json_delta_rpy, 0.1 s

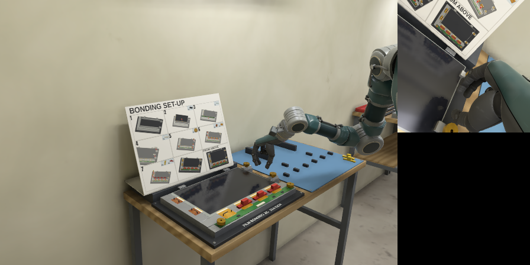R 391 -331 84, 2 -2 -100, 65 -76 3, 26, tips 15 26 125, 24 67 125, 7 68 125, -10 40 66, -21 39 59. Base. Camera 693 796 565, -5 -95 -30, -100 5 1

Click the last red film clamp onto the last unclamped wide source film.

{"arm": {"position": {"x": -10.5, "y": -21.5, "z": 0.4}, "rotation": {"roll": 0.2, "pitch": 0.0, "yaw": 0.7}}}
